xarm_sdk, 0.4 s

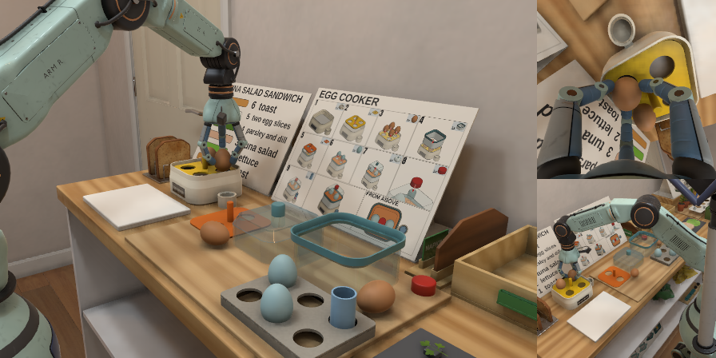R 556 261 98, 0 1 -100, -48 88 1, 39, tips 0 -28 146, 25 14 146, -23 14 146. Base. Camera -43 -716 395, 58 76 -30, 80 -60 0
arm.set_servo_cartesian([556.0, 261.0, 97.9, 179.6, 0.5, -151.5])
arm.set_gripper_position(235)
arm.move_thumb(0.0, -27.6, 146.2)
arm.move_index(24.5, 14.1, 146.1)
arm.move_middle(-23.3, 13.6, 146.1)
base.move(0.0, 0.0, 0.0)

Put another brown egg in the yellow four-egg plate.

arm.set_servo_cartesian([555.5, 261.6, 87.7, 179.6, 0.5, -151.6])
arm.set_gripper_position(232)
arm.move_thumb(0.0, -28.7, 146.2)
arm.move_index(25.5, 15.1, 146.1)
arm.move_middle(-24.4, 14.6, 146.1)
